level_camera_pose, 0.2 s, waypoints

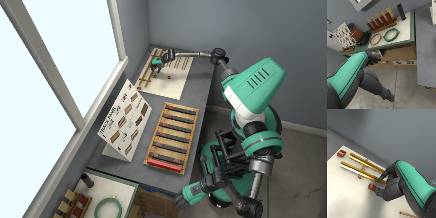R -64 1162 1244, -9 100 3, -90 -9 42, 12, tips 15 28 124, 16 66 125, 6 43 74, -10 41 65, -22 39 59. L 110 1020 278, -1 100 1, 95 1 30, 96, tips 15 12 123, 21 -106 124, 4 -106 125, -13 -107 122, -28 -104 102. Base. Camera 2046, 0 80 60, 100 0 0
R484790561491600503410491542012t500500500i500500500m500500500r500500500l500500500 L527755320499600501595501530096t500500500i500500500m500500500r500500500l500500500 B500500500

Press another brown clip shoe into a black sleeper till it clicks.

R483794563491600503410490543011t500501500i500499500m500500499
